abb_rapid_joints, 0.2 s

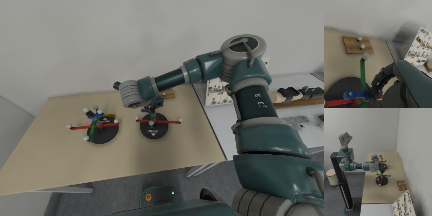R joints 101 19 -108 114 -112 100 -43, 481 -11 185, 1 0 -100, 73 -68 0, 24, tips 15 26 124, 24 63 126, 6 65 126, -10 40 66, -22 39 59. Torso joints 800. Base. Head -8 52. Camera 129 -13 634, 61 -8 -79, -14 -99 0
MoveAbsJ [100.7,18.7,-108.2,113.6,-112.2,99.8,-42.7], vmax, fine, tool0;
g_MoveTo 23.6;
Set_thumb [15.1,25.7,124.4];
Set_index [24.3,63.3,126.1];
Set_middle [5.9,65.3,126.0];
Set_ring [-9.8,39.8,65.7];
Set_little [-21.6,38.8,59.2];
Set_torso [800.1];
Set_base [0.0,0.0,0.0];
Set_head [-8.0,52.0];

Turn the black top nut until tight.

MoveAbsJ [101.4,20.3,-108.8,115.9,-114.7,97.0,-47.1], vmax, fine, tool0;
g_MoveTo 5.5;
Set_thumb [18.1,58.7,111.4];
Set_index [21.3,49.3,120.0];
Set_middle [5.9,49.2,118.0];
Set_ring [-9.8,39.8,62.7];
Set_little [-20.6,39.8,57.2];
Set_base [-0.1,0.1,0.0];
Set_head [-7.9,52.0];
